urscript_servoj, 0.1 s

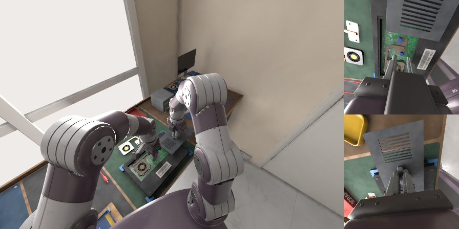R joints 9 15 19 108 1 38 -124, 408 -245 876, -1 1 -100, -92 -40 0, 13. L joints -43 28 8 103 0 41 -23, 352 -83 871, 0 0 -100, -92 -40 0, 26. Torso joints 606. Base. Camera 17 -36 1484, 64 -30 -71, -43 -91 0
servoj([0.1647, 0.2662, 0.3318, 1.8906, 0.0173, 0.6578, -2.1600]) # right
rq_move(220) # right
servoj([-0.7509, 0.4800, 0.1476, 1.8030, -0.0008, 0.7106, -0.4049]) # left
rq_move(184) # left
set_torso([0.606])
set_base([0.000, 0.000, 0.0000])

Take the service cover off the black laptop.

servoj([0.2995, 0.3164, 0.3182, 1.8270, 0.0000, 0.6824, -2.2813]) # right
rq_move(255) # right
servoj([-0.7533, 0.4755, 0.1501, 1.8092, -0.0040, 0.7002, -0.3999]) # left
set_base([0.000, 0.000, -0.0002])
